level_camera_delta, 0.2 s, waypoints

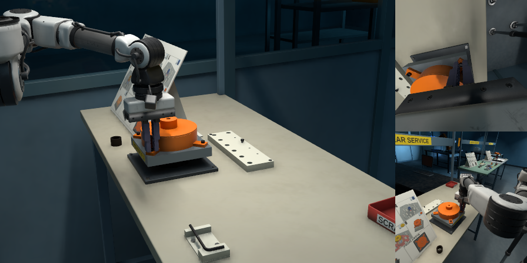R -121 405 1065, -1 100 0, -93 -1 -38, 8. Base. Camera 490, -1 33 94, 100 3 0

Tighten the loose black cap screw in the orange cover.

R500499499499607499492 B500500500
